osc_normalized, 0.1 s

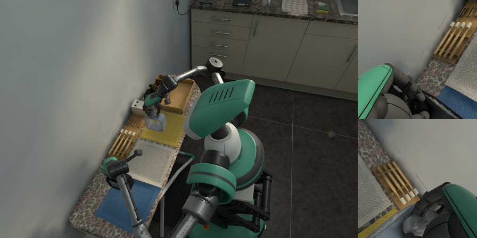R 470 -148 975, 1 -1 -100, 92 38 0, 27, tips 15 26 124, 21 67 125, 4 68 125, -12 61 121, -28 63 109. L 490 229 980, 0 0 -100, -87 49 0, 20, tips 15 -29 124, 21 -59 125, 4 -70 125, -12 -63 122, -27 -62 109. Base. Camera 48 592 1903, 23 -61 -76, -95 -30 -5

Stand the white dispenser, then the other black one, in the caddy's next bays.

[0.000, 0.000, 0.000, 0.000, 0.000, 0.000, 0.75, 0.000, 0.000, 0.000, 0.000, 0.000, 0.000, 0.000, 0.000, 0.000, 0.000, 0.000, 0.000, 0.000, 0.000, 0.000, 0.000, 0.000, 0.000, 0.000, 0.000, 0.000, 0.89, 0.000, 0.000, 0.000, 0.000, 0.000, 0.000, 0.000, 0.000, 0.000, 0.000, 0.000, 0.000, 0.000, 0.000, 0.000, 0.000, -0.134, 0.000]
